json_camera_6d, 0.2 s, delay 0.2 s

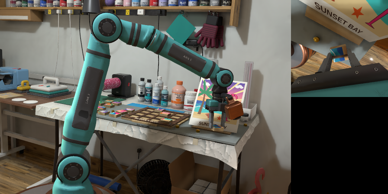R 329 131 1384, -5 98 19, 97 0 23, 47. Camera 440, 5 -98 -19
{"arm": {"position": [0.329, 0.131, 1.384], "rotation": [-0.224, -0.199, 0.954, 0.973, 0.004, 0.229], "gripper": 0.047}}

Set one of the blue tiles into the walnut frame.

{"arm": {"position": [0.251, 0.100, 1.436], "rotation": [-0.409, -0.196, 0.891, 0.911, -0.034, 0.410], "gripper": 0.038}}
